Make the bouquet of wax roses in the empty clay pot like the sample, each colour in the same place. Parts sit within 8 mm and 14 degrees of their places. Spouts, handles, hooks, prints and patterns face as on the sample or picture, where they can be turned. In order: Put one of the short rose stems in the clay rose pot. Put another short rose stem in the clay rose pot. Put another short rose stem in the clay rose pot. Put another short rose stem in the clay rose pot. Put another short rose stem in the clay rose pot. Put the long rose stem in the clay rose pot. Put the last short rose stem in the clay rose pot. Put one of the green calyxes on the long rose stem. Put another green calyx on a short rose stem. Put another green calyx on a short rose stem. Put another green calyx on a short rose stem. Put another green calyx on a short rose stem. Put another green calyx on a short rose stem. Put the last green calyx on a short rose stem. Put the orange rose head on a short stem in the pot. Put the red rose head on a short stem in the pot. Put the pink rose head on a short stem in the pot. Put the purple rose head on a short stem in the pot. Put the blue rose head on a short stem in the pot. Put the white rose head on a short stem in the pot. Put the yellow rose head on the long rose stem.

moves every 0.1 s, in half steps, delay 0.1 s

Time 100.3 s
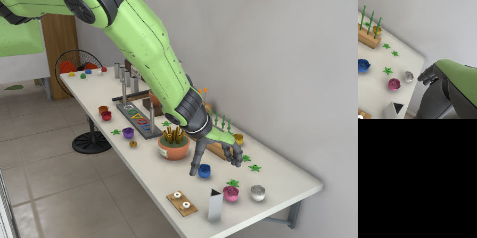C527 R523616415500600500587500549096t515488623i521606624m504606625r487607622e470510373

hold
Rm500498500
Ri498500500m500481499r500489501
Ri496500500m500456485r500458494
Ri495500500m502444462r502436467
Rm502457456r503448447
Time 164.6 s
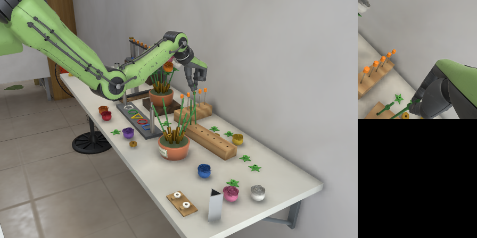C527 R518608536506600498574497567000t515536625i517551625m507544564r490542557e449581470

hold
R497476490499498498500
R493448478496498495500
R487424457497498492500
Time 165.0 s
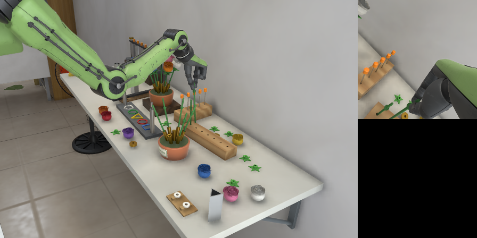C527 R518606536507600497574497568000t515536625i517551625m507544563r490543556e449581470

R479412438497502490500
R470408422501508489500
R461414414507518492500
R447446409514530502500
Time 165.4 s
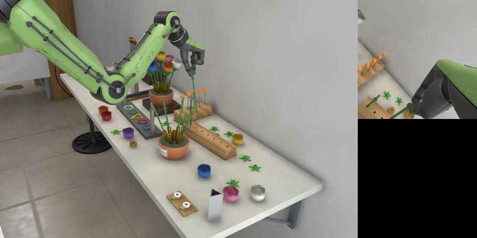C527 R513586521515599497575491565000t515536625i517551625m507544563r490543556e450585461

R438486411516538511500
R444536432509534518500
R458572456500524523500
R477576477496512518500i501494497
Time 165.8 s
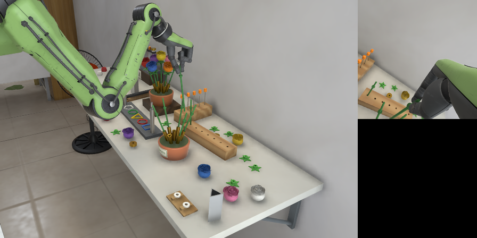C527 R501586505507600503589493545000t515536625i517551625m507545563r490543556e445592448

R490558490497504510500
R496530498
R497510500498500501500
R500500500
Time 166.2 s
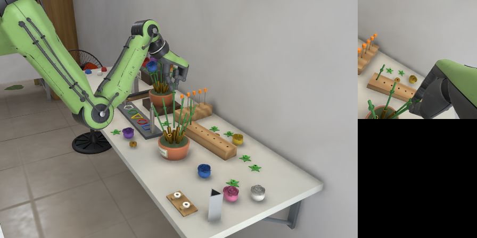C527 R498597503501600501591499542000t515536625i517551625m507545563r490543556e442594445

hold
hold
hold
R500502500
R503506500500502500500
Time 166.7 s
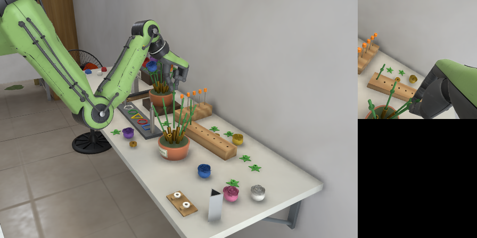C527 R498597503500600500591499542000t515536625i517551625m507545563r490543556e442594445

R504508499
R503510500
R500512500
R498512501498500501500
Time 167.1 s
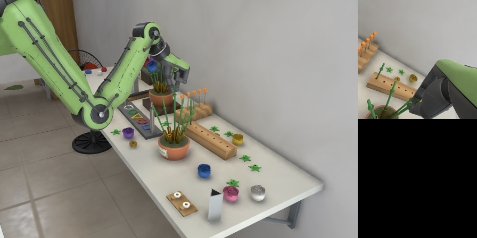C527 R499599503500600500591500541000t515536625i517551625m507545563r490543556e441594445

R498510501
R500508500
R500510500t504516495i501495498
R500510500
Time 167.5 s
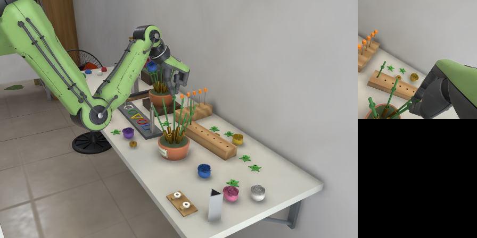C527 R499601503500600500591500541000t515536625i517551625m507545563r490543556e441594444

R498510501500498500500
R498510501
R500510500
R500510500
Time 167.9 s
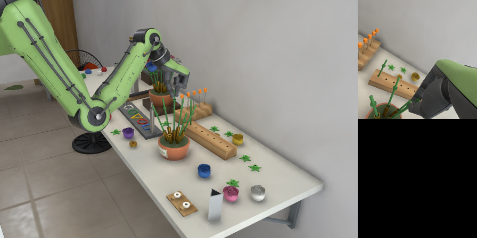C527 R499603503500600500591500542000t516536625i517552626m507545563r490543556e440595443

R500512500
R500512500
R500510500
R498508501
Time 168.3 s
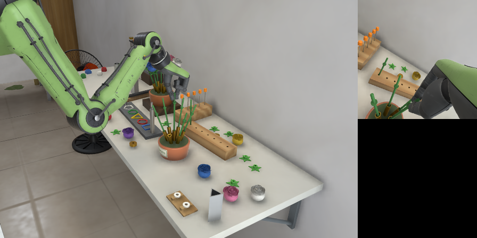C527 R499606503500600500591501542000t516536625i517552626m507545563r490543556e439596442

R498510501500498500500
R500512500
R500508500
hold
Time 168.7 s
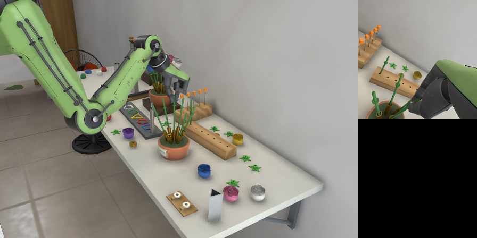C527 R499608503500600500590500543000t516536625i517552626m507545563r490543556e438596442

hold
Rt501508498i501497499
Rt500499500i500501500
Rt500499500i500502501
Rt500498500i499503501
